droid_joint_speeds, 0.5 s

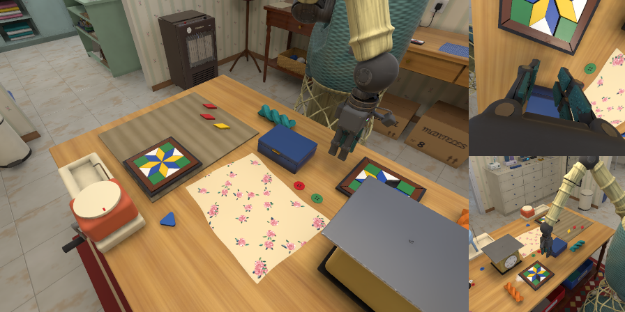R joints 140 0 30 116 -37 -32 -13, 609 24 107, 1 1 -100, 93 -36 0, 37. Torso joints 604. Base. Camera 1185 -67 577, -64 -29 -71, -40 92 -1

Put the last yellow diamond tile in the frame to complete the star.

[0.11, 0.30, -0.27, 0.25, -0.19, 0.09, -0.20, 0.67, -0.002, 0.000, 0.000, 0.000]
